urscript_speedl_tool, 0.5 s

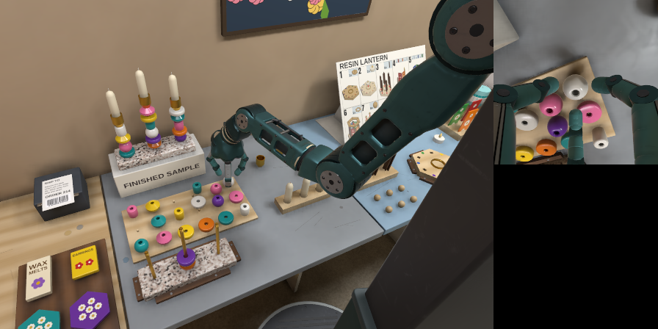R -36 679 681, 1 100 0, 89 -1 -45, 46, tips 0 -32 152, 26 15 152, -27 15 152. Base. Camera 730, 2 68 73, 100 -3 0

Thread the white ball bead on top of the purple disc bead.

speedl(in_tool([0.000, -0.001, 0.033, 0.00, 0.00, 0.00]), a=5)
rq_move(173)
set_thumb([0.000, -0.002, 0.003])
set_index([0.004, 0.003, 0.002])
set_middle([-0.003, 0.003, 0.002])
set_base([0.000, 0.000, 0.000])
